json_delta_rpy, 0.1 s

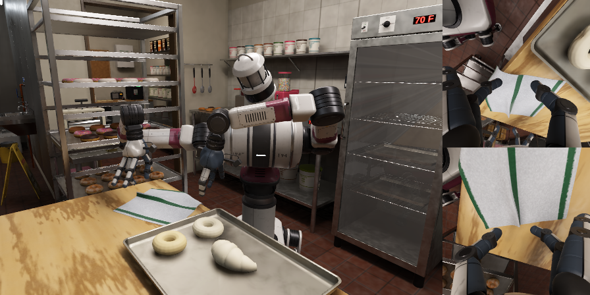R 363 -441 979, 2 7 -100, 94 -33 0, 50, tips 0 -35 145, 23 98 133, 0 33 147, -23 102 129. L 433 -179 983, -8 -20 -98, 98 -18 -4, 50, tips 0 35 145, 23 -100 131, 0 -33 147, -23 -100 131. Camera 1336 -10 1350, -96 -13 -24, -13 99 0

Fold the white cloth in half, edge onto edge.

{"right": {"grip": 0.40}, "left": {"position": {"x": 0.5, "y": -14.7, "z": -2.2}, "rotation": {"roll": -0.6, "pitch": -0.4, "yaw": -2.3}}}
